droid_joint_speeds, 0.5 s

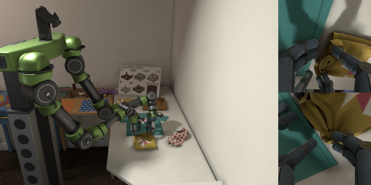R joints -53 22 83 6 -58 159, 462 268 48, 19 4 -98, -34 -93 -11, 27, tips 0 -23 146, 12 21 147, -12 21 147. L joints 20 19 86 50 -107 111, 548 289 44, -14 -18 -97, 38 -92 12, 24, tips 0 21 145, 12 -20 146, -12 -20 147. Torso joints 581. Base. Camera 594 -1108 914, -8 92 -38, 100 9 0

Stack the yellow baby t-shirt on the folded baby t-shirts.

[-0.02, 0.02, -0.06, 0.05, 0.11, -0.02, 0.77, 0.000, 0.000, 0.000, 0.000, 0.000, 0.000, 0.000, 0.000, 0.000, 0.02, -0.01, 0.04, -0.11, -0.04, -0.03, 0.79, 0.000, 0.000, 0.000, 0.000, 0.000, 0.000, 0.000, 0.000, 0.000, 0.000, 0.000, 0.000, 0.000]
